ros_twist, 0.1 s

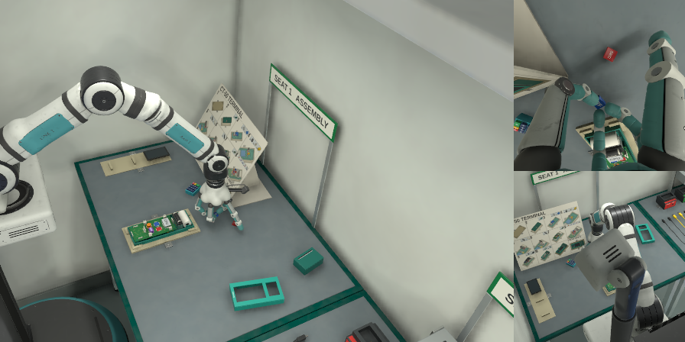R 654 -92 31, 1 0 -100, -98 -22 -1, 16, tips 0 -15 133, 101 -33 139, 10 12 133, -10 13 133, -100 -32 139. Base. Camera 182 -1125 1182, 40 66 -64, 88 -46 7

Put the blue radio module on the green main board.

twist: {linear: {x: -0.138, y: 0.038, z: 0.121}, angular: {x: 0.00, y: -0.02, z: 0.99}}
gripper: {position: 0.001}
thumb: {thumb_x: 0.000, thumb_y: 0.000, thumb_z: 0.000}
index: {index_x: 0.000, index_y: 0.000, index_z: 0.000}
middle: {middle_x: 0.000, middle_y: 0.000, middle_z: 0.000}
ring: {ring_x: 0.000, ring_y: 0.000, ring_z: 0.000}
little: {little_x: 0.000, little_y: 0.000, little_z: 0.000}
cmd_vel: {linear: {x: 0.000, y: 0.000}, angular: {z: 0.00}}
